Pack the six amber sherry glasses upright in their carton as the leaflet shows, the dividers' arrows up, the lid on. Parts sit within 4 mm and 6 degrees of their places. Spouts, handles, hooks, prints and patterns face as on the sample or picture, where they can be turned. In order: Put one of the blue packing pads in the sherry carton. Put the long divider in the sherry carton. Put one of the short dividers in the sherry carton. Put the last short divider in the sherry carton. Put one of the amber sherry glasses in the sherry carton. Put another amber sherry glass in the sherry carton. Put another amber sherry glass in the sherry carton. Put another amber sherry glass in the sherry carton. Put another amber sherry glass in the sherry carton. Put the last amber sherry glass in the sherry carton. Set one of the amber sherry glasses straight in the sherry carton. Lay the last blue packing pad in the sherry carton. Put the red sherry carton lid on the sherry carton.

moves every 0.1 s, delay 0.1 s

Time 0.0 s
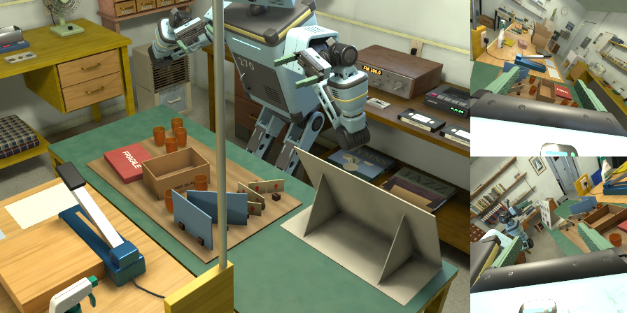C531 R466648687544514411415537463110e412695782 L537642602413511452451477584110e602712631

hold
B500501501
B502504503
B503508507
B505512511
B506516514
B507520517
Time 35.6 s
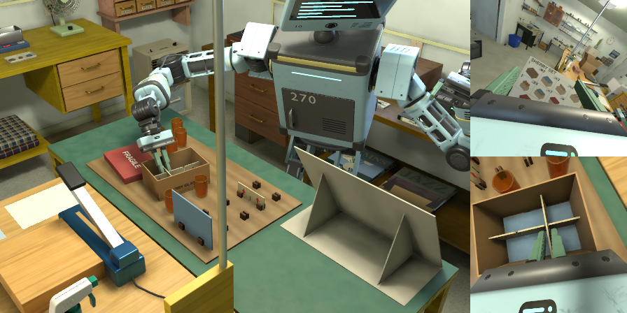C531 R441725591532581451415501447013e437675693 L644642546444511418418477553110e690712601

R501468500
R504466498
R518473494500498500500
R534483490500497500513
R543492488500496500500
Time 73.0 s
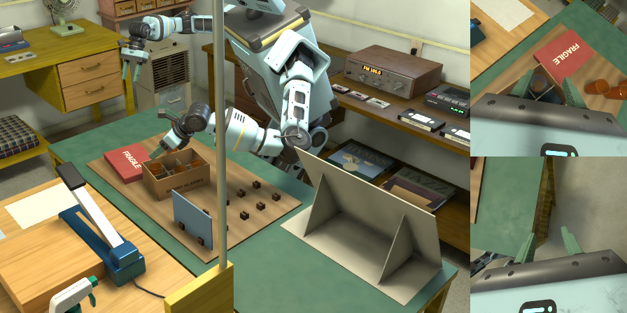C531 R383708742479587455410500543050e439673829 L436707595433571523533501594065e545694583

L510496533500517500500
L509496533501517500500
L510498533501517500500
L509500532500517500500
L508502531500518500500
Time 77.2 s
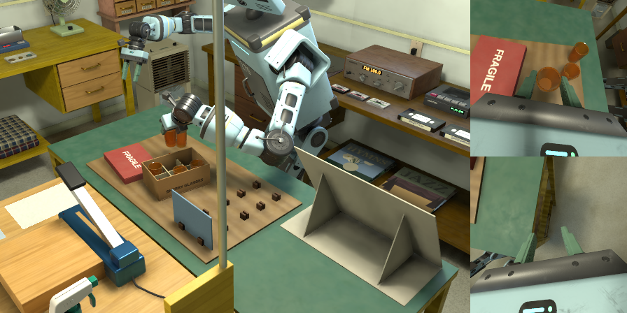C531 R383708742479587455410500543050e439673829 L440708632460571557582500557045e532699588

L506480454500483500500
L506485451500482500500
L505490451500481500500
L505495454500482500500
L504503464500485500500
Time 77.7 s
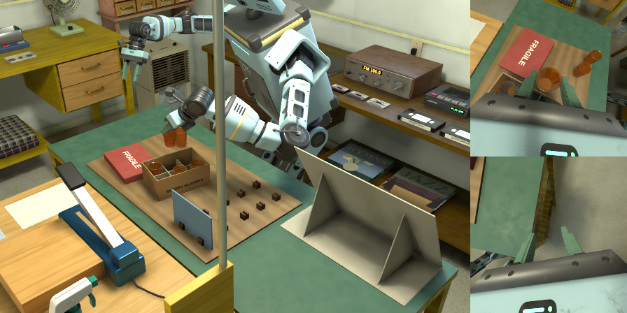C531 R383708742479587455410500543050e439673829 L444697608444571542560500580045e544690581

L503509474500488500500
L502507486
L501502496500498500500
hold
hold
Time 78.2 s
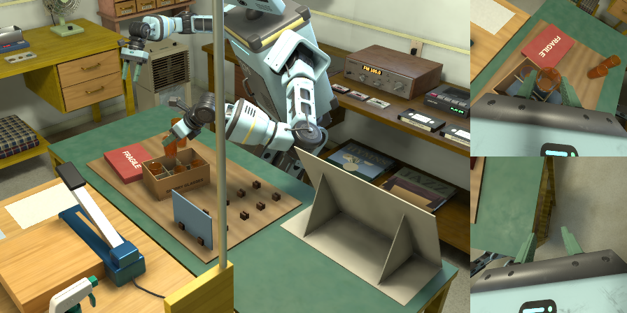C531 R383708742479587455410500543050e439673829 L445699596437571531545500589045e551688580

L500507500
L500515500
L500523501
L500526501
L500526500
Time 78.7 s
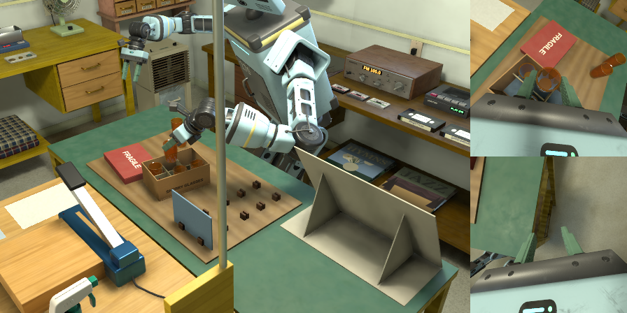C531 R383708742479587455410500543050e439673828 L445706597437571531545500589045e554691581

L500524500
L500520500
L500516500
L500514500
L501513500
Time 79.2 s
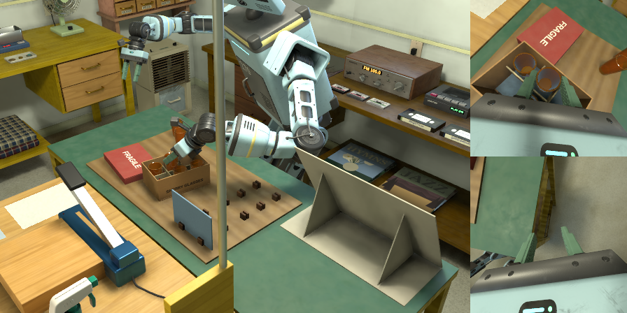C531 R383708742479587455410500543050e439673829 L445717597437571532545500589045e555694583

L500507500
L500502500
hold
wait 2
L500500500500500501510
L500500500500500501504
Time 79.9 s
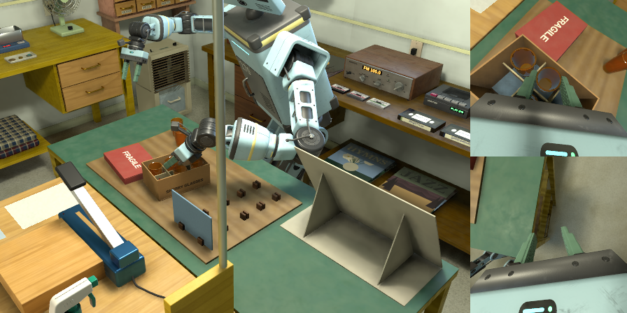C531 R383708742479587455410500543050e439673829 L445720597437571531545500589046e556695583

hold
hold
hold
hold
L500488500
L500477501500500499500
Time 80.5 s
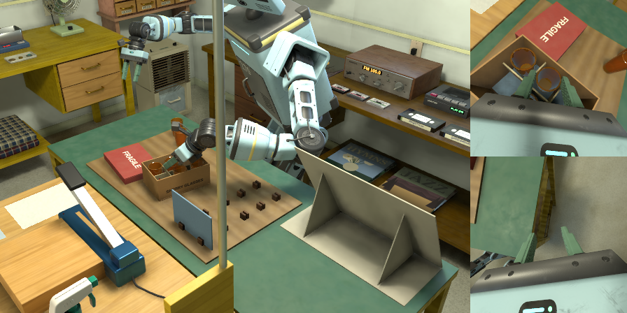C531 R383708742479587455410500543050e439673829 L445720597437571532545501589049e556695583

L500471509498501498500
L500472520497503496515
L500480534496504493500
L499490545494504491500
L499495550493504491500
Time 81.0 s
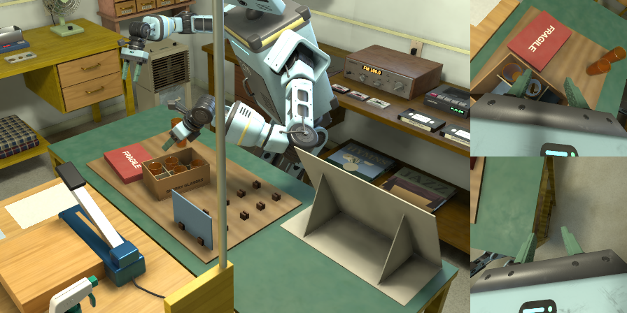C531 R383708742479587455410500543050e439673828 L445707610445579529549502587064e545691582

L499496550493505491500
L500496550494505490500
L500495549494505490500
L500495549493505491500
L499495549493505491500
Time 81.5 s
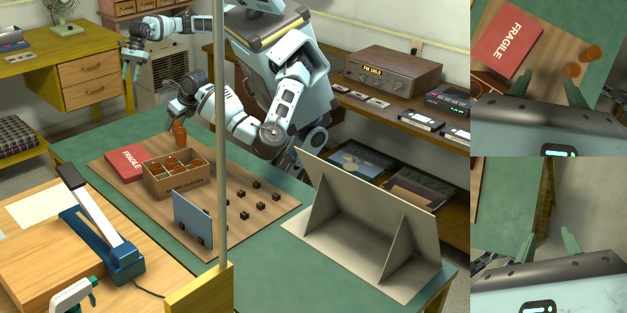C531 R383708742479587455410500543050e439673828 L444704638463590523557503582064e521692588

L499497549494505490500e451485520
L500501547494505490500e456475517
L500506544493505491500e460474518
L499510541494505492500e464479522
L499513534495504493500e472484520
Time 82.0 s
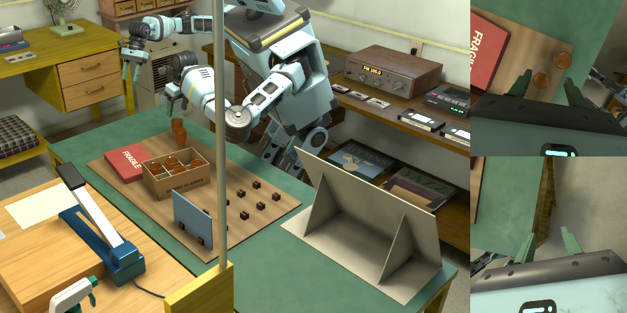C531 R383708742479587455410500543050e439673828 L443706663481597514565502576064e497681599

L499513525497503494500e480487516
L500508513e490493509
L500502504500500499500
L501500500500500500500
L500500500
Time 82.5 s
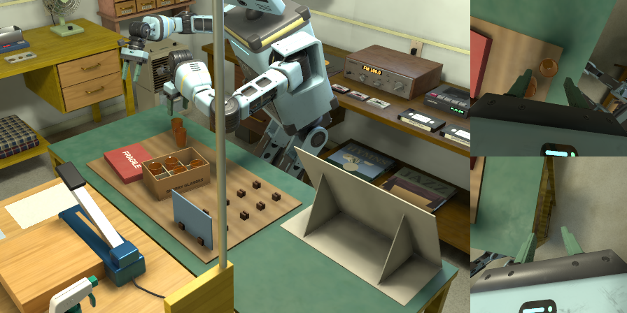C531 R383708742479587455410500543050e439673828 L443710670487599511566500575064e491678603

L500502500
L499510501
L498519501
L498523502
L498522501
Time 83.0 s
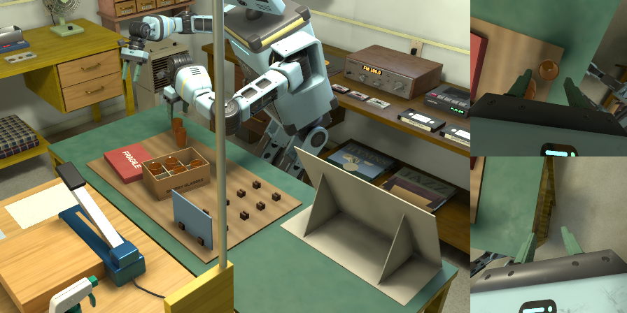C531 R383708742479587455410500543050e439673828 L442715670487599511567500575064e492680603

L499520501
L499516501
L500510501
L500504500
hold
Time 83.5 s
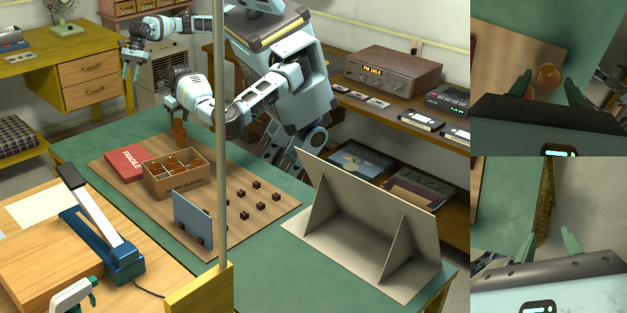C531 R383708742479587455410500543050e439673828 L442724671487599511567500575064e493685604

hold
L500500500500500500475
hold
hold
hold
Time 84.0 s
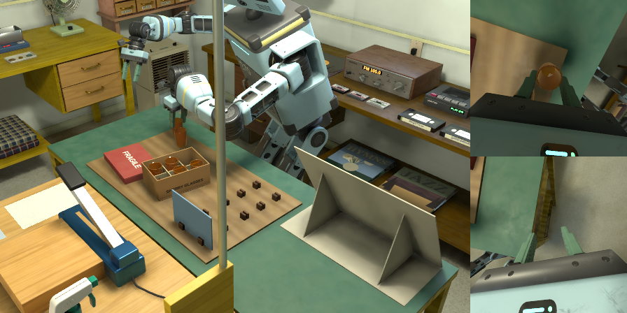C531 R383708742479587455410500543050e439673828 L442724670487599511567500575045e493685604

hold
L500500500500500500492
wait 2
L500487500
L500473500
L500462498500499500500
L500459494500496500500
L499467484500490500500
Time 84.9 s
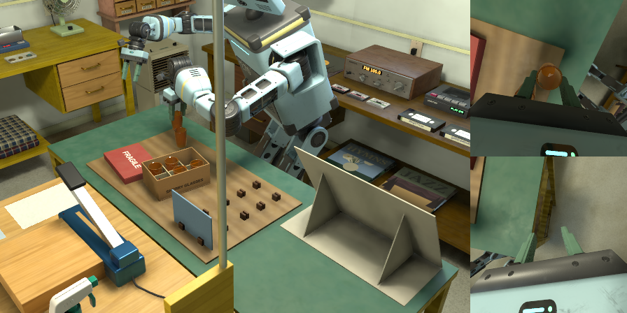C531 R383708742479587455410500543050e439673828 L442711670487599511566500576045e491678603

L499479474500485500500e509481485
L499488469500482500500e514481481
L499492469500481500500e515486483
L499494470500481500500e515493485
L499494470500482500500
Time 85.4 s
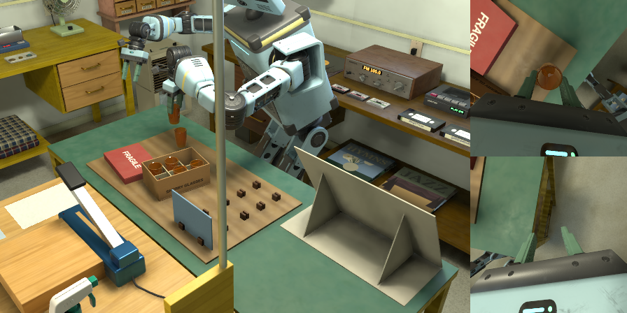C531 R383708742479587455410500543050e439673829 L442702655484598507540500592045e498670595

L499495469500482500500
L499494469499482500500
L499494470499482500500
L499494470500481500500
L499494469500481500500
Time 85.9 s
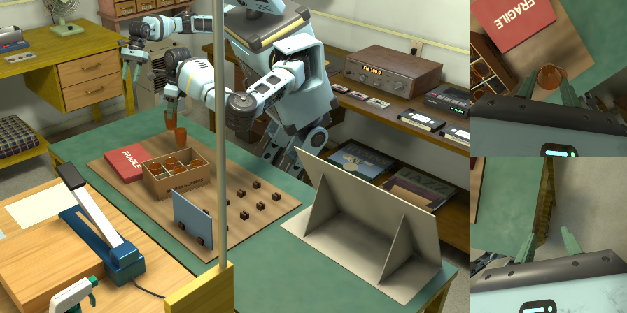C531 R383708742479587455410500543050e439673829 L441699639482598501506500600045e506668589

L499494469500482500500
L499494470500482500500
L499494470500481500500
L499494469499481500500e511491493
L499494470499482500500e511485493
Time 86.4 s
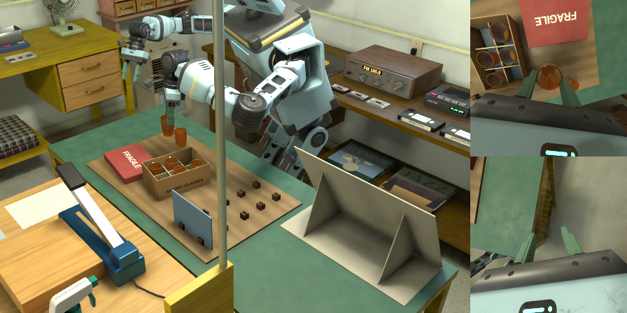C531 R383708742479587455410500543050e439673829 L441696623483598496474500596045e511667585

L500494470500482500500e512487493
L500495470500482500500e509493495
L500494470500482500500e508496496
L500494469500481500500
L499494469500481500500
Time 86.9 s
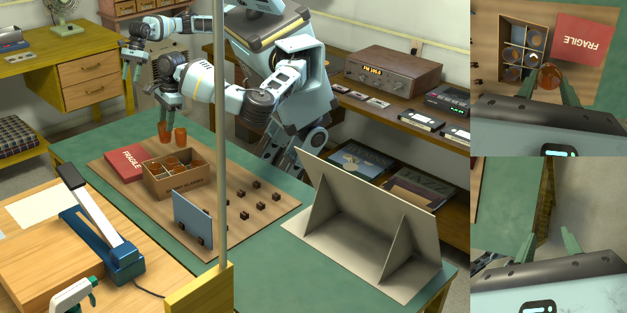C531 R383708742479587455410500543050e439673829 L442692605486598490439500579045e517661582

L499495470500482500500
L500496471499482500500
L500500472499482500500
L500505474500482500500
L500510475500481500500
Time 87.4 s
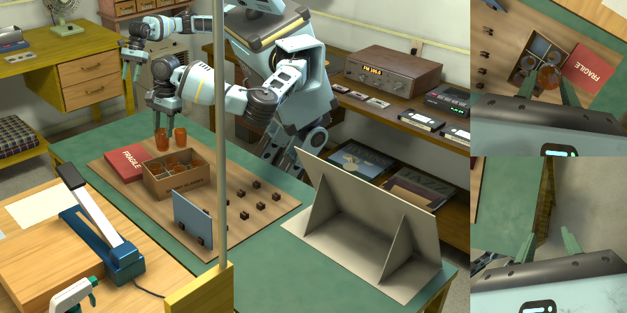C531 R383708742479587455410500543050e439673829 L442691589491598485416500553045e518660582

L500515476500481500500
L500517478500482500500
L500516482499485500500
L500513487499489500500
L500507493500494500500
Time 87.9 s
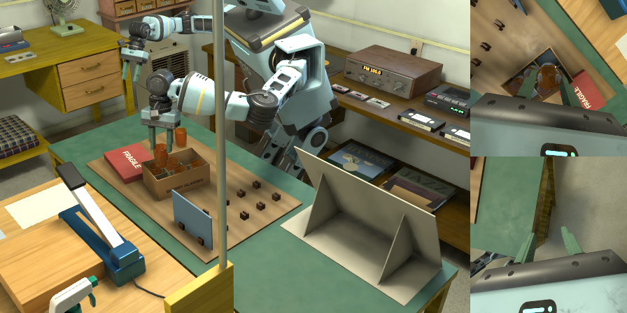C531 R383708742479587455410500543050e439673828 L442698578496599483403500526045e519663581

hold
hold
L500500501
L500501501
L500507501
L500514501
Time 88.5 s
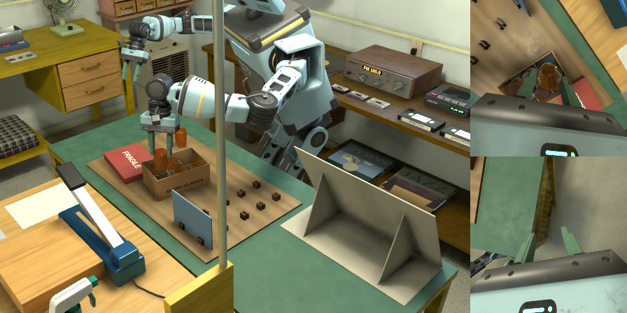C531 R383708742479587455410500543050e439673828 L442701576496599483402500521045e519664582

L500521501
L500525500500500501500
L501526500
L500524500
L500520500
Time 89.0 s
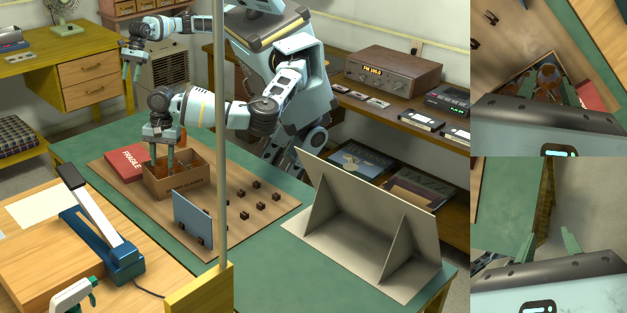C531 R383708742479587455410500543050e439673828 L442712576496598483402499521045e520669581

L500516500
L500514500
L500513500
L500508500
hold
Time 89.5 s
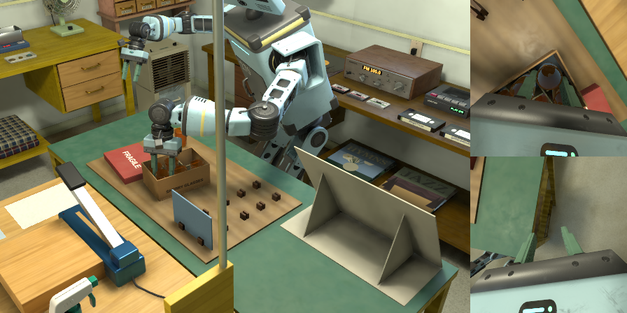C531 R383708742479587455410500543050e439673829 L442721576496598483402499521045e521672582

hold
L500501500500500500510
L500501500500500500505
hold
hold
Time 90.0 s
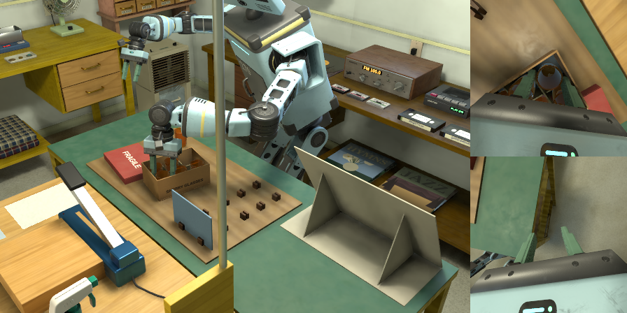C531 R383708742479587455410500543050e439673828 L442722576496598483402500521050e521673582

hold
hold
L500488500
L500476501
L500469509500502500500e497485499
L502471520500504499515e498486499
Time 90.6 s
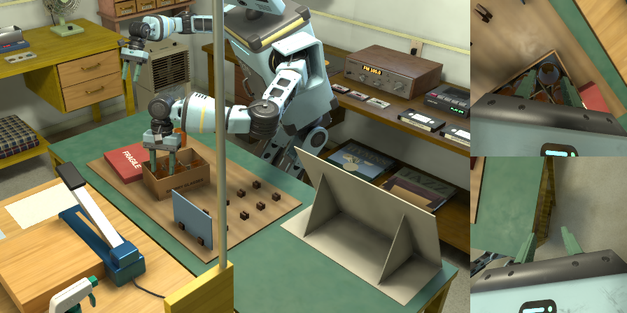C531 R383708742479587455410500543050e439673828 L442715577496598483402499521050e521671581

L503479534500507500500
L504490545500509500500
L505494550500509500500
L505494551500510499500
L504494551501510499500
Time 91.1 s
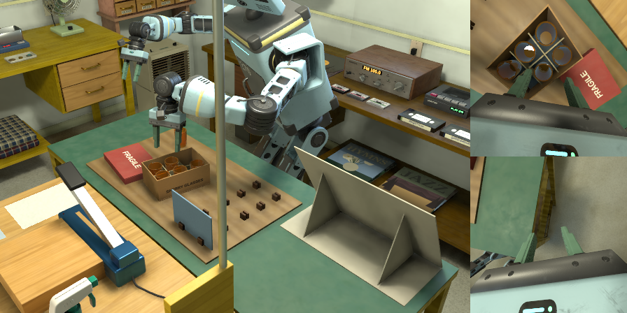C531 R383708742479587455410500543050e439673828 L444706602493598483407500537065e517667582

L504494551501510500500e485493507
L505495551500510500500e484487507
L504495550500510500500e480489510
L504497549500510499500e478488512
L504499548500509500500e478489514
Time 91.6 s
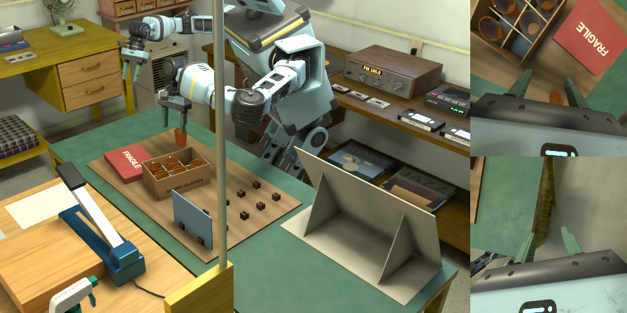C531 R383708742479587455410500543050e439673828 L445704627490598485415500552065e509664586

L504504546501509500500e478497516
L503510543501509500500
L502514535501508500500
L501513526500506500500
L501508514500503500500
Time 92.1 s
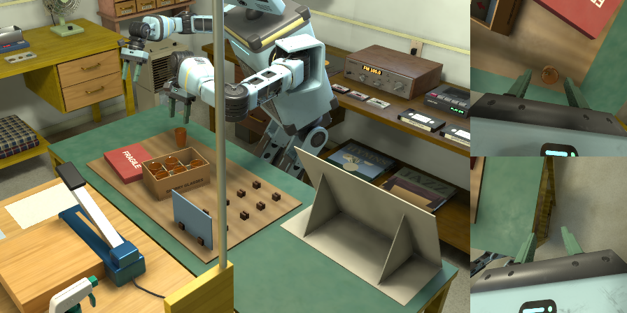C531 R383708742479587455410500543050e439673828 L446709650488598486425500566065e496664595

hold
hold
hold
hold
L499510499
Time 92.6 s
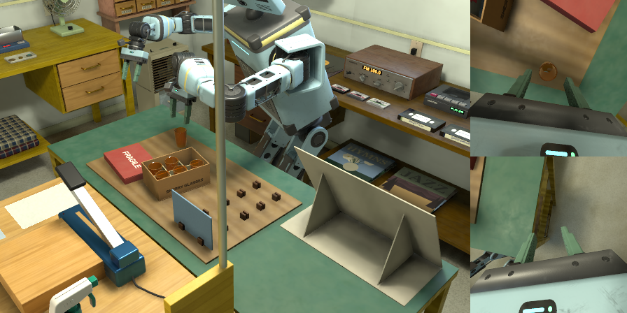C531 R383708742479587455410500543050e439673828 L447709652488598487425500567065e496664596

L498520499
L498524498
L498523498
L499520499
L499516499
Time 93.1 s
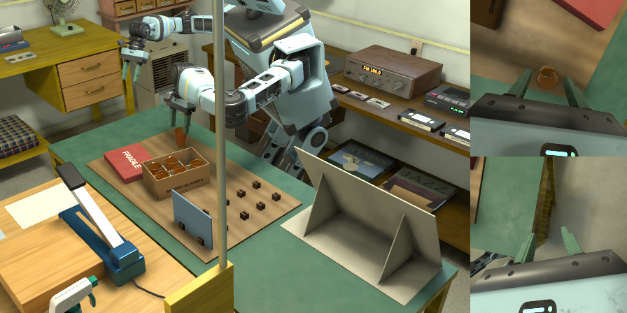C531 R383708742479587455410500543050e439673829 L446720651488598487425500567065e497669596

L499510500
L500504500
L500501500
hold
L500500500500500500475
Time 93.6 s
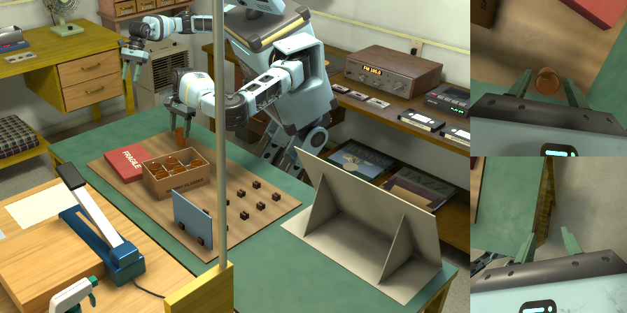C531 R383708742479587455410500543050e439673829 L445723651488598487425500567065e497672596

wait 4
L500500500500500500494
hold
hold
L500488500
L500476499
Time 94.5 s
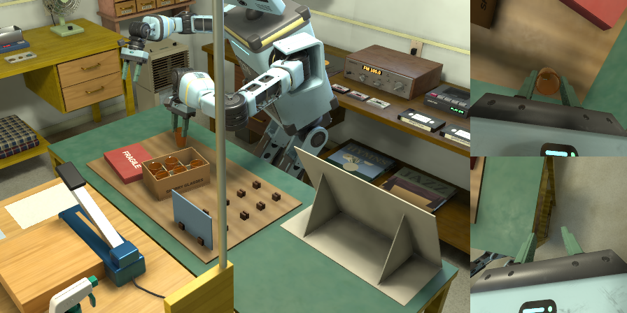C531 R383708742479587455410500543050e439673829 L445723651488598487425500567044e497672596

L502468491500498500500
L505466481500494500500e510480489
L507471469500490500500e519482483
L510479459500488500500e526488480
L511483455500487500500e530491479
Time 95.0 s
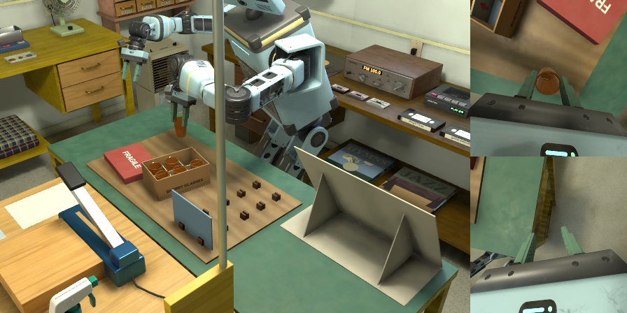C531 R383708742479587455410500543050e439673829 L448707640489598486419499558044e505662589

L511484454500486500500e531492481
L511483455500486500500e530492484
L511485456500487499500e530493485
L511490457500487499500
L510495459499487500500
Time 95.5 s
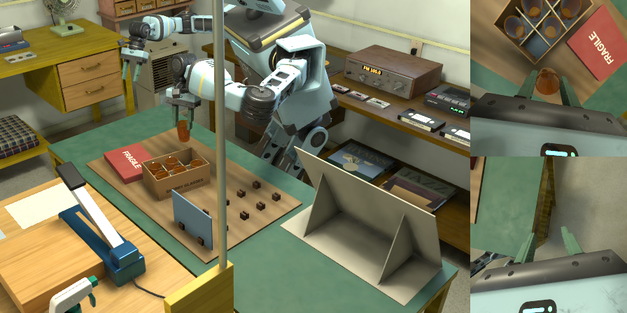C531 R383708742479587455410500543050e439673829 L455699616493599484407499536044e521659580

L508502467499489500500
L506508476500491500500
L503507486
hold
hold
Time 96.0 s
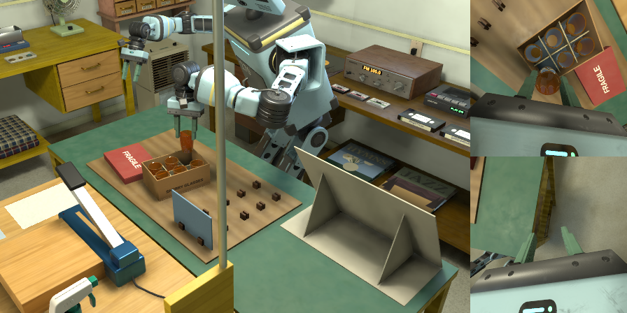C531 R383708742479587455410500543050e439673829 L459700602496598483402499521044e528660578

hold
L500507501
L499515501
L500522501
L500525500
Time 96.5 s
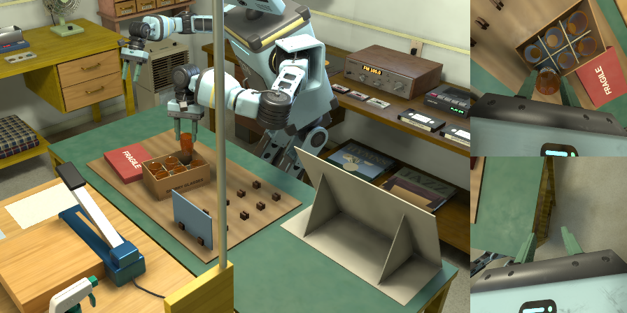C531 R383708742479587455410500543050e439673829 L458705602496598483402500521044e528662578

L500526500
L500523500
L500519500
L500516500
L500514500e500502500
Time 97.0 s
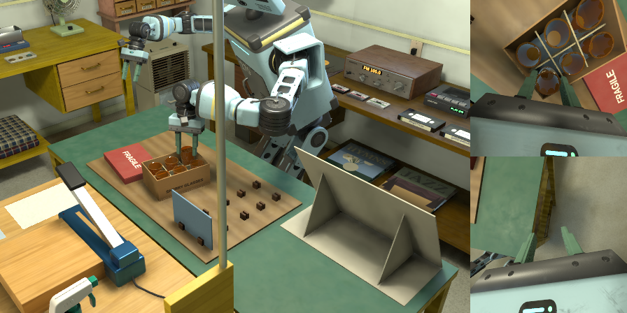C531 R383708742479587455410500543050e439673828 L458717602496598483402500521044e529667578

L500513501
L500507500
L500502500
hold
hold
L500500500500499500510
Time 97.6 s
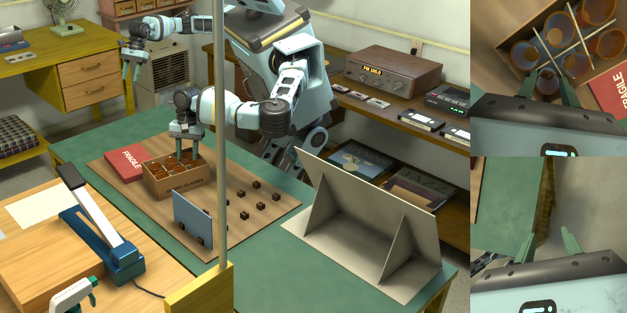C531 R383708742479587455410500543050e439673829 L458721602496598483402499521044e529668578

L500500500500499500506
L500500500500500500500
hold
hold
hold
L500487500
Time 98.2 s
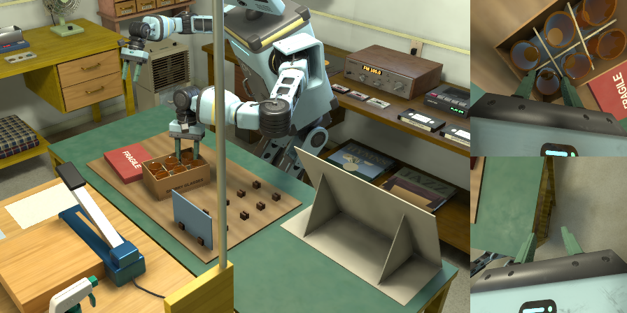C531 R383708742479587455410500543050e439673829 L458721602496598483402499520050e529668578

L500474498
L500468489497496499500
L501470478494492498476
L502478467492489498500
L502486459490486497500
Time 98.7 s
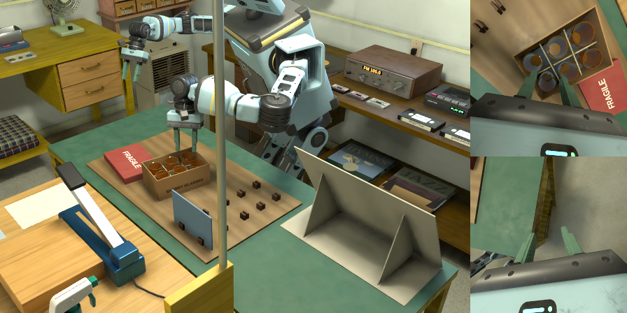C531 R383708742479587455410500543050e439673829 L459708596499597477401502512037e529663578

L502490456489485497500
L502490457489485497500e497491501
L503490457489485497500e497485501
L502489457489485497500e494485502
L503490457489485497500e494487502
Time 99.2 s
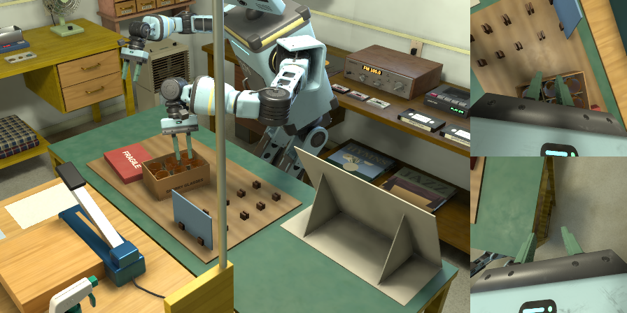C531 R383708742479587455410500543050e439673828 L461701570516590459402508480026e527657578

L503489457489485498500e492487503
L503489457489486497500e490492504
L502489459489486497500e486495505
L503494459489485497500e485499506
L504497460489485497500e483502507
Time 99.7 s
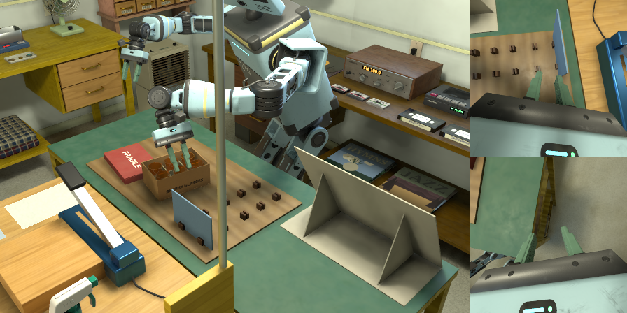C531 R383709742479587455410500543050e439674829 L463696547534579449413507452026e521653581

L506502460489485497500e482502509
L507508462489486497500e479508509
L506509469490489498500e482509508
L505511478493492498500e484510507
L502505488496495499500e491505506
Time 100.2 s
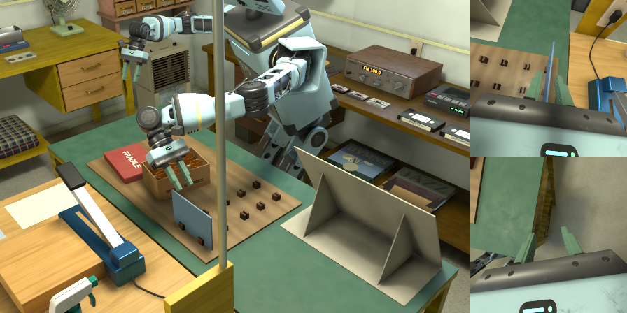C531 R383708742479587455410500543050e439673828 L467699528551568447427501431026e511656585

Le496502503
hold
L500500500
L500501501500501500490
L499501508502503501500
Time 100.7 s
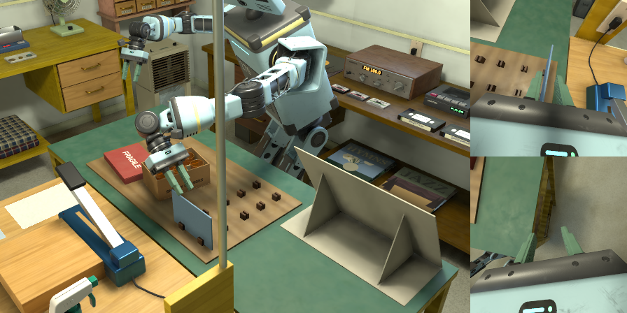C531 R383708742479587455410500543050e439673829 L467700528552567447428500430026e510656586

L499502516506506502500
L499503523509510502500
L499504529510512502500
L498505532511513502500
L498505532511513503500
